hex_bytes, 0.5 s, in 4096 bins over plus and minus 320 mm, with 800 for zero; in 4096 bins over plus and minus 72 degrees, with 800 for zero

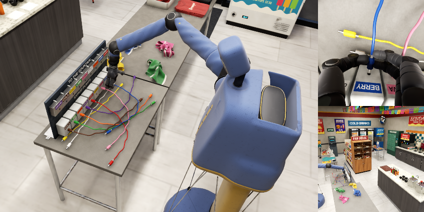R -241 1497 1696, -9 100 3, -29 0 -96, 8, tips 0 -16 157, 15 13 159, -15 16 159. Base. Camera 1547, 5 71 71, 100 -8 0

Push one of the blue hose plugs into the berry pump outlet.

7CA7FA8038047FA800FFF800800800800800800800800800800800800
